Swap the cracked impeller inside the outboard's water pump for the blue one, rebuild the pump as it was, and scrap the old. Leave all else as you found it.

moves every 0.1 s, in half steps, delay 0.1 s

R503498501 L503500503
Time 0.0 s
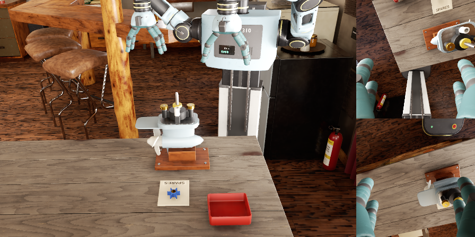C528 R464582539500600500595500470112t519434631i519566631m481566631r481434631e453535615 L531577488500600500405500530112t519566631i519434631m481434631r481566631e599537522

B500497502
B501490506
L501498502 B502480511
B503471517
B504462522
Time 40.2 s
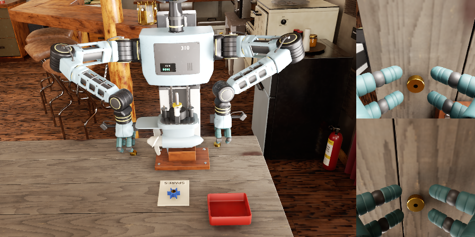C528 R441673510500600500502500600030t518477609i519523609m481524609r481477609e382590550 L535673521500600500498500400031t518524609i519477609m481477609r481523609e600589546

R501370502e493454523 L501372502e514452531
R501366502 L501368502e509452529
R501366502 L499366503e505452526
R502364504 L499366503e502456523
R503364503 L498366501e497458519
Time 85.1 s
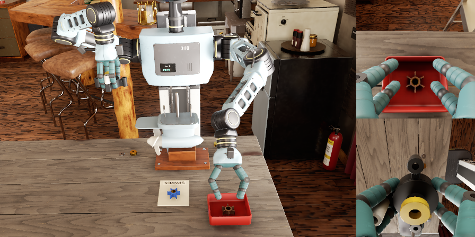C528 R437598500500600500502500600041t519471631i519529631m481528630r481472630e388566555 L528658428498576435400500503047t519531631i519469631m481469632r481531632e567595527

Ri503477493m503477492r503523492 L456458529508514499500m500501500
Ri503477493m503477492r503523492 L433484532514524496500
Ri503477493m503477492r503523492 L413502537517532494500
Ri503477493m503477492r503523492 L397512540519538494500
Ri503477493m503477492r503523492 L392518542522540495500
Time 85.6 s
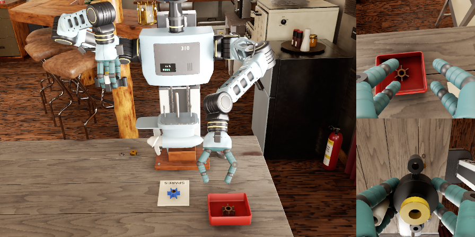C528 R437598500500600500502500600041t519471631i519529631m481528630r481472630e388566555 L517650434492581441401501515046t519531631i519469631m481470631r481531631e566590527

Ri503477493m503477492r503523492 L390520543522540495500
Ri503477493m503477492r503523492 L391520545520540495500
Ri503477493m503477492r503523492 L396518542518538496500
Ri503477493m503477492r503523492 L415514536515530495500
Ri503477493m503477492r503523492 L438512528512522497500
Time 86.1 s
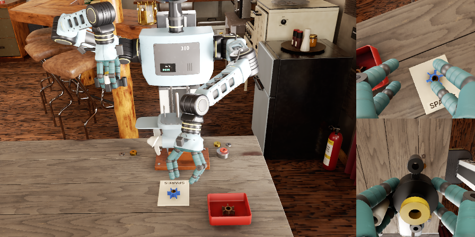C528 R437598500500600500502500600041t519471631i519529631m481528630r481472630e388566555 L494654442481589458410501543046t519531631i519469631m481470631r481531631e551595525

Ri503477493m503477492r503523492 L464506518506514499500
Ri503477493m503477492r503523492
Ri503477493m503477492r503523492 L498498505
Ri503477493m503477492r503523492
Ri503477493m503477492r503523492
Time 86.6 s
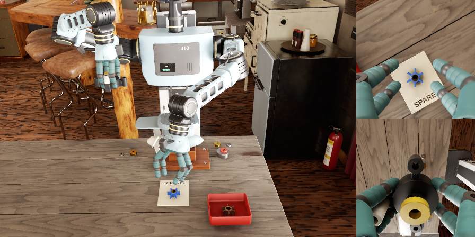C528 R437598500500600500502500600041t519471631i519529631m481528630r481472630e388566555 L485656446478591465415500552046t519531631i519469631m481470631r481531631e544597525

Ri503477493m503477492r503523492
Ri503477493m503477492r503523492 L503508501t500497499i500503499m500503499r500496499
Ri503477493m503477492r503523492 L503526501t500494498i500509498m500509498r500491498
Ri503477493m503477492r503523492 L501548502500502500500t500498500i500503500m500503500r500496500
Ri503477493m503477492r503523492 L500564500t500494500i500509499m500509499r500491499
Ri503477493m503477492r503523492 L500568500t500500501i500498501m500498501r500502501
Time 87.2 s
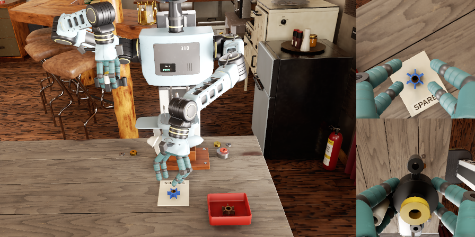C528 R437598501500600500502500600041t519471631i519529631m481528630r481472630e388566555 L485660445478591466415500552037t519527630i519474630m481475630r481525630e543599525

Ri503477493m503477492r503523492 L501564502500502500500i500498501
Ri503477493m503477492r503523492 L503546503
Ri503477493m503477492r503523492 L504526505
Ri503477493m503477492r503523492
Ri503477493m503477492r503523492
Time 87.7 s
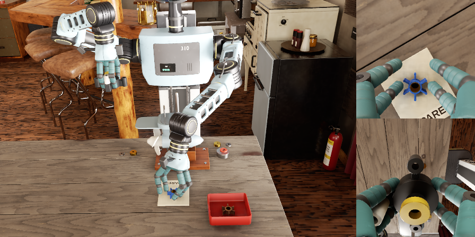C528 R437598500500600500502500600041t519471631i519529631m481528630r481472630e388566555 L484672445478591466416500554037t519527631i519474631m481474631r481527631e539606526

Ri503477493m503477492r503523492
Ri503477493m503477492r503523492 L502498504
Ri503477493m503477492r503523492
Ri503477493m503477492r503523492
Ri503477493m503477492r503523492 Lm500504501r500496500
Ri503477493m503477492r503523492 Lm500503501r500497501
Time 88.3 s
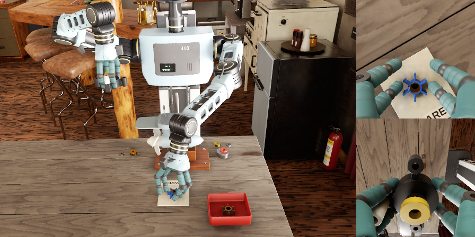C528 R437598500500600500502500600041t519471631i519529631m481528630r481472630e388566555 L484672445478591466416500554037t519527631i519473631m481473631r481527631e539606526

Ri503477493m503477492r503523492
Ri503477493m503477492r503523492 Lm500503501r500497501
Ri503477493m503477492r503523492
Ri503477493m503477492r503523492 Lm500503501r500497501
Ri503477493m503477492r503523492 Lm500503501r500497501
Ri503477493m503477492r503523492 Lm500504500r500496500
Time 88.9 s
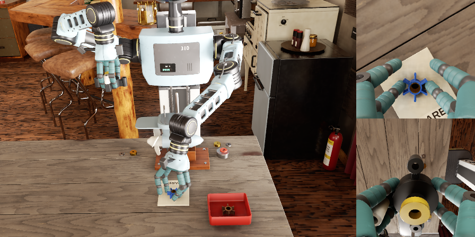C528 R437598500500600500502500600041t519471631i519529631m481528630r481472630e388566555 L484672445478591466416500554037t519527631i519473631m481478633r481522633e539606526

Ri503477493m503477492r503523492 Lm500505500r500495500
Ri503477493m503477492r503523492 Lm500505499r500495499
Ri503477493m503477492r503523492 Lm500505499r500495499
Ri503477493m503477492r503523492 Lm500506499r500495499
Ri503477493m503477492r503523492 Lr500495499
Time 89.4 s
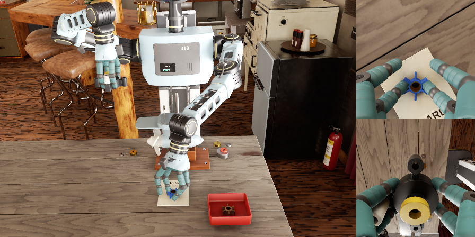C528 R437598500500600500502500600041t519471631i519529631m481528630r481472630e388566555 L484672445478591466416500554037t519527631i519473631m481482633r481518633e539606526

Ri503477493m503477492r503523492
Ri503477493m503477492r503523492
Ri503477493m503477492r503523492 L502488504
Ri503477493m503477492r503523492 L502468504
Ri503477493m503477492r503523492 L504438505500498500500
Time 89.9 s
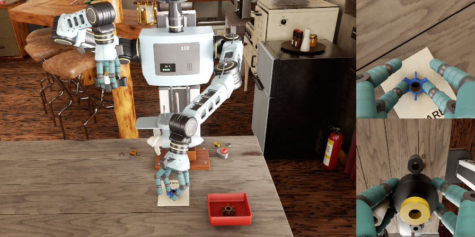C528 R437598500500600500502500600041t519471631i519529631m481528630r481472630e388566555 L484672445478591466416500554037t519527631i519473631m481483633r481517633e539606526

Ri503477493m503477492r503523492 L504408509
Ri503477493m503477492r503523492 L507398515500488500500
Ri503477493m503477492r503523492 L506402519500474500500e519436498
Ri503477493m503477492r503523492 L507414521500462500500e510436502
Ri503477493m503477492r503523492 L509420525500456500500
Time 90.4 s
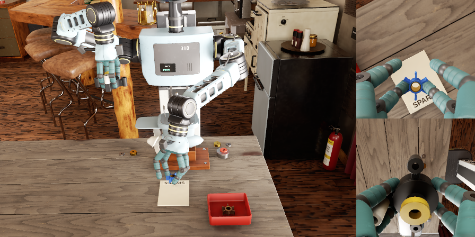C528 R437598500500600500502500600041t519471631i519529631m481528630r481472630e388566555 L485655446480591464412500548037t519527631i519473631m481483633r481517633e544596525

Ri503477493m503477492r503523492 L509424525500454500500
Ri503477493m503477492r503523492 L510424526500452500500
Ri503477493m503477492r503523492 L508424527500452500500
Ri503477493m503477492r503523492 L509422529500452500500
Ri503477493m503477492r503523492 L510422526500452500500
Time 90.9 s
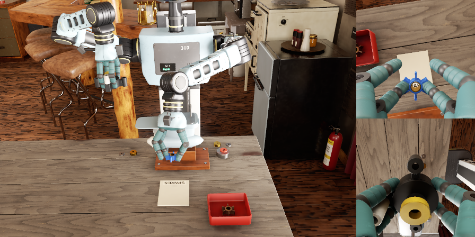C528 R437598500500600500502500600041t519471631i519529631m481528630r481472630e388566555 L486638451493591460401500516037t519527631i519473631m481483633r481517633e545583527

Ri503477493m503477492r503523492 L510424526502454499500
Ri503477493m503477492r503523492 L510424526502454499500
Ri503477493m503477492r503523492 L508424527500454500500
Ri503477493m503477492r503523492 L509424529499452498500
Ri503477493m503477492r503523492 L509428529499452498500
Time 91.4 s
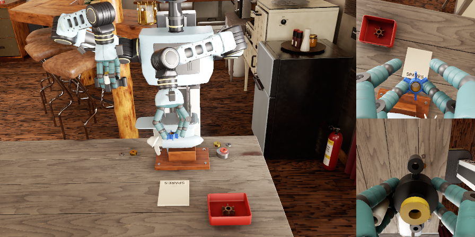C528 R437598500500600500502500600041t519471631i519529631m481528630r481472630e388566555 L488622456507591460402500481037t519527631i519473631m481483633r481517633e541574530

Ri503477493m503477492r503523492 L510432533500452500500
Ri503477493m503477492r503523492 L509438535500454500500
Ri503477493m503477492r503523492 L510444542500454500500
Ri503477493m503477492r503523492 L512450545502454499500
Ri503477493m503477492r503523492 L513456549500452500500
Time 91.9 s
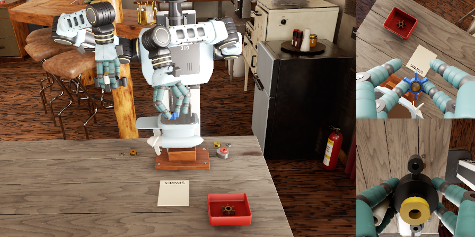C528 R437598500500600500502500600041t519471631i519529631m481528630r481472630e388566555 L490608463521591465414500448037t519527631i519473631m481483633r481517633e534569534

Ri503477493m503477492r503523492 L511464554500452500500
Ri503477493m503477492r503523492 L513470558499452498500
Ri503477493m503477492r503523492 L513478562502454499500
Ri503477493m503477492r503523492 L512484567502454499500
Ri503477493m503477492r503523492 L514492570502454499500
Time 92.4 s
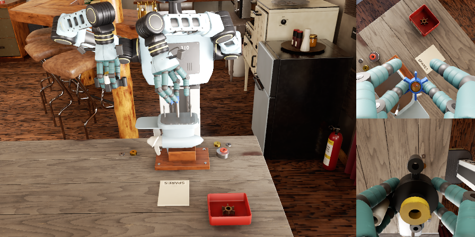C528 R437598500500600500502500600041t519471631i519529631m481528630r481472630e388566555 L492600474532591474437499422037t519527631i519473631m481483633r481517633e533564537

Ri503477493m503477492r503523492 L514496575500452500500e514476511
Ri503477493m503477492r503523492 L516500579500452500500e513466518
Ri503477493m503477492r503523492 L514502575502454499500e511464526
Ri503477493m503477492r503523492 L513502569502460499500e508468523
Ri503477493m503477492r503523492 L510502552503470501500
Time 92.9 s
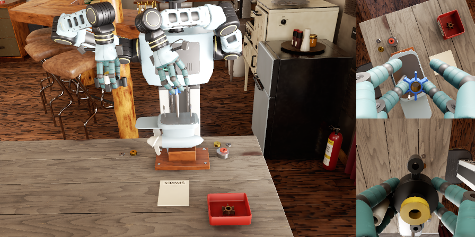C528 R437598500500600500502500600041t519471631i519529631m481528630r481472630e388566555 L494599490539591486468499405037t519527631i519473631m481483633r481517633e536558541

Ri503477493m503477492r503523492
Ri503477493m503477492r503523492
Ri503477493m503477492r503523492 L504500505
Ri503477493m503477492r503523492
Ri503477493m503477492r503523492
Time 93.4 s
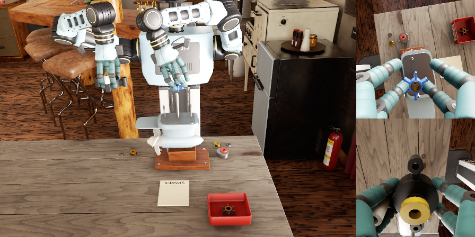C528 R437598500500600500502500600041t519471631i519529631m481528630r481472630e388566555 L495600496540591492480500402037t519527631i519473631m481483633r481517633e537555542

Ri503477493m503477492r503523492 L502502504
Ri503477493m503477492r503523492 L502512504
Ri503477493m503477492r503523492 L502524504
Ri503477493m503477492r503523492 L503532503
Ri503477493m503477492r503523492 L503536503500498500500
Ri503477493m503477492r503523492 L503544503
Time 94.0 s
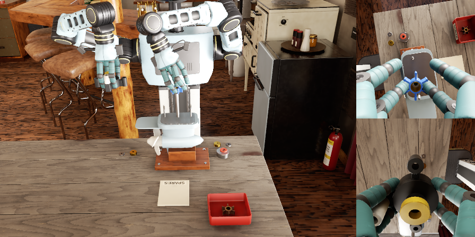C528 R437598500500600500502500600041t519471631i519529631m481528630r481472630e388566555 L495603496540591492480500402037t519527631i519473631m481483633r481517633e538555542

Ri503477493m503477492r503523492 L503552503
Ri503477493m503477492r503523492 L502562504
Ri503477493m503477492r503523492 L503568503
Ri503477493m503477492r503523492 L503568503
Ri503477493m503477492r503523492 L503562503
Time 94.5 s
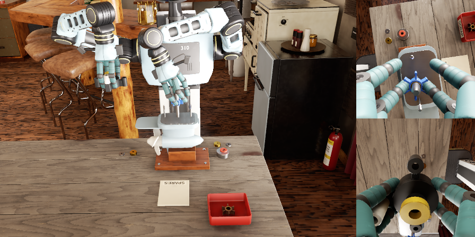C528 R437598500500600500502500600041t519471631i519529631m481528630r481472630e388566555 L495615496540591493481500402037t519527631i519473631m481483633r481517633e539559539

Ri503477493m503477492r503523492 L502552504
Ri504477493m503477492r503523492 L501538502
Ri504477493m503477492r503523492 L501524502
Ri504477493m503477492r503523492
Ri504477493m503477492r503523492
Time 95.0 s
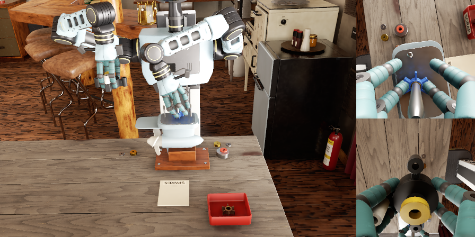C528 R437598500500600500502500600041t519471631i519529631m481528630r481472630e388566555 L495625496540591493481500402037t519527631i519473631m481483633r481517633e540562537

Ri504477493m503477492r503523492
Ri504477493m503477492r503523492
Ri504477493m503477492r503523492 Lm500503499
Ri504477493m503477492r503523492
Ri504477493m503477492r503523492
Ri504477493m503477492r503523492 L503500503m500502499r500497499
Ri504477493m503477492r503523492 L503498503m500501500r500499500
Ri504477493m503477492r503523492 L503496503t500502500i500498500m500498500r500502500
Ri504477493m503477492r503523492 Lt500504500i500496500m500496500r500504500
Ri504477493m503477492r504523492 L502488504t500508500i500492500m500489499r500511499
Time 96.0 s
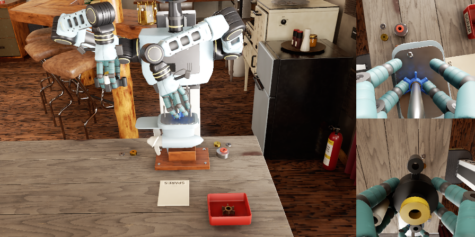C528 R437598500500600500502500600041t519471631i519529631m481528630r481472630e388566555 L495626496540591493481500402038t519527631i519473631m481483633r481518633e540562537

Ri504477493m503477492r504523492 L502470504t500507500m500480498r500520498
Ri504477493m503477492r504523492 L501444502t500502500i500497500m500486498r500514498
Ri504477493m503477492r504523492 L503416501m500493499r500507499
Ri504477493m503477492r504523492 L503400503
Ri504477493m503477492r504523492 L506398504r500499500e489470525
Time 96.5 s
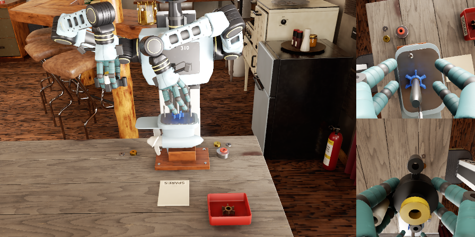C528 R437598500500600500502500600041t519471631i519529631m481528630r481472630e388566555 L495618496540591493481500402051t519534631i519467631m481466631r481534631e540560538

Ri504477493m503477492r504523492 L517414503501500502500m500501500
Ri504477493m504477492r504523492 L535440504500496509500
Ri504477493m504477492r504523492 L561464503501492517500
Ri504477493m504477492r504523492 L593482507503488527500
Ri504477493m504477492r504523492 L618492513505486535500
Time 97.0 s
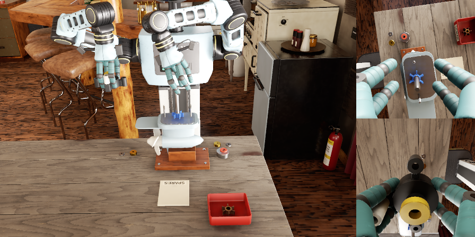C528 R436598501500600500502500600041t519471631i519529631m481528630r481472630e388566555 L500601497536593493483499401050t519533631i519467631m481467631r481534631e545553542

Ri504477493m504477492r504523492 L629498523505484540500
Ri504477493m504477492r504523492 L626506531505484540500
Ri504477493m504477492r504523492 L611522533506484539500
Ri504477493m504477492r504523492 L592542529506486532500e624542541
Ri504477493m504477492r504523492 L566568521505490520500
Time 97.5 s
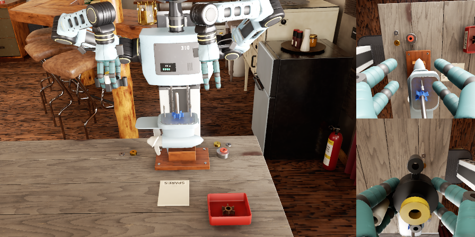C528 R437598501500600500502500600041t519471631i519529631m481528630r481472630e388566555 L524602501509600498494499400050t519533631i519467631m481467631r481534631e579555548

Ri504477493m504477492r504523492 L544592515
Ri504477493m504477492r504523492 L524612509
Ri504477493m504477492r504523492 L510622507
Ri504477493m504477492r504523492 L503630503
Ri504477493m504477492r504523492 L502630504e505536476
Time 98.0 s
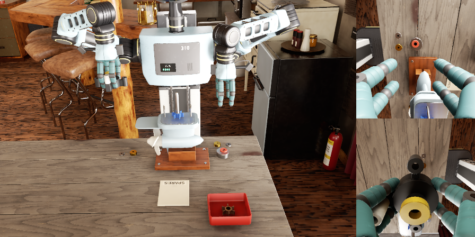C528 R437598500500600500502500600041t519471631i519529631m481528630r481472630e388566555 L533621504500600500498500400050t519533631i519467631m481467631r481534631e593564551

Ri504477493m504477492r504523492 L501632502e499536474
Ri504477493m504477492r504523492 L500630504e494536472
Ri504477493m504477492r504523492 L500626504e491540471
Ri504477493m504477492r504523492 L500612504e494544472
Ri504477493m504477492r504523492 L501590502e498544477
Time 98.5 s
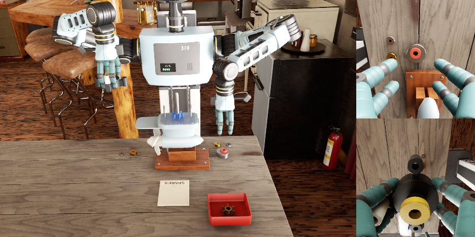C528 R437598500500600500502500600041t519471631i519529631m481528630r481472630e388566555 L533650504501600501498501400050t519533631i519467631m481467631r481534631e593572546

Ri504477493m504477492r504523492 L501562502e501542482
Ri504477493m504477492r504523492 L501534502498500501500
Ri504477493m504477492r504523492
Ri504477493m504477492r504523492
Ri504477493m504477492r504523492
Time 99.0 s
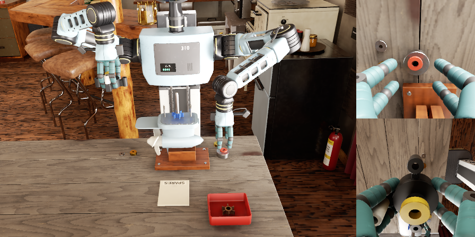C528 R437598500500600500502500600041t519471631i519529631m481528630r481472630e388566555 L533663504500600500498500400050t519533631i519467631m481467631r481534631e593579542

Ri504477493m504477492r504523492
Ri504477493m504477492r504523492
Ri504477493m504477492r504523492
Ri504477493m504477492r504523492
Ri504477493m504477492r504523492
Ri504477493m504477492r504523492
Ri504477493m504477492r504523492
Ri504477493m504477492r504523492
Ri504477493m504477492r504523492
Ri504477493m504477492r504523492
Ri504477493m504477492r504523492
Ri504477493m504477492r504523492 L498510501
Ri504477493m504477492r504523492 L498526501
Ri504477493m504477492r504523492 L498542501
Ri504477493m504477492r504523492 L499552503
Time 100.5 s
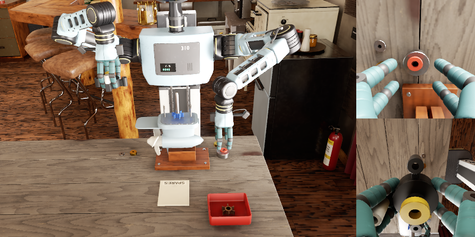C528 R437598501500600500502500600041t519471631i519529631m481528630r481472630e388566555 L533665504500600500498500400050t519533631i519467631m481467631r481534631e593580542

Ri504477493m504477492r504523492 L499554503
Ri504477493m504477492r504523492 L501546502e500536489
Ri504477493m504477492r504523492 L501530502e504534494
Ri504477493m504477492r504523492 Le506520499
Ri504477493m504477492r504523492
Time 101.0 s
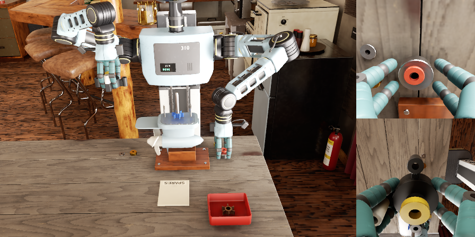C528 R437598500500600500502500600041t519471631i519529631m481528630r481472630e388566555 L533675504500600500498500400050t519533631i519467631m481467631r481534631e592586539

Ri504477493m504477492r504523492
Ri504477493m504477492r504523492 L499500503
Ri504477493m504477492r504523492
Ri504477493m504477492r504523492 Lt500490500i500510500m500510500r500490500
Ri504477493m504477492r504523492 Lt500497499i500504499m500504499r500496499
Ri504477493m504477492r504523492 Lt500498500i500502500m500503500r500498500
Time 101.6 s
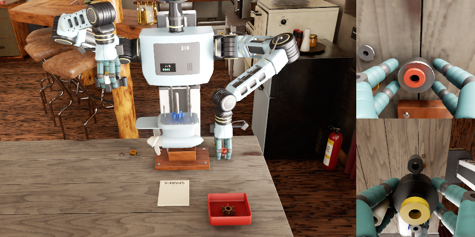C528 R437598500500600500502500600041t519471631i519529631m481528630r481472630e388566555 L533676504500600500498500400042t519528631i519471631m481470631r481530631e592587539

Ri504477493m504477492r504523492 Lt500495500i500505500m500506500r500495500
Ri504477493m504477492r504523492 Lt500495500i500505500m500505500r500495500
Ri504477493m504477492r504523492 Lt500495500i500505500m500505500r500495500
Ri504477493m504477492r504523492 Lt500499500i500502500r500498500
Ri504477493m504477492r504523492 Lt500494499i500508498m500508498r500493498
Rt499514497i504477493m504477492r504523492 Lt500490497i500514496m500514496r500487496
Ri504477493m504477492r504523492 Lt500492498i500512497m500512497r500489497
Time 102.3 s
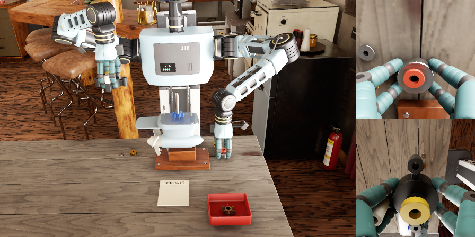C528 R437598500500600500502500600041t519471631i519529631m481528630r481472630e388566555 L533676504500600500498500400033t519524631i519475631m481476631r481524631e592587539

Ri504477493m504477492r504523492 Lm500511497
Ri504477493m504477492r504523492
Ri504477493m504477492r504523492
Ri504477493m504477492r504523492
Ri504477493m504477492r504523492
Ri504477493m504477492r504523492
Ri504477493m504477492r504523492 L501496502
Ri504477493m504477492r504523492 L501488502
Ri504477493m504477492r504523492 L501478502
Ri504477493m504477492r504523492 L501468502
Ri504477493m504477492r504523492 L501464502
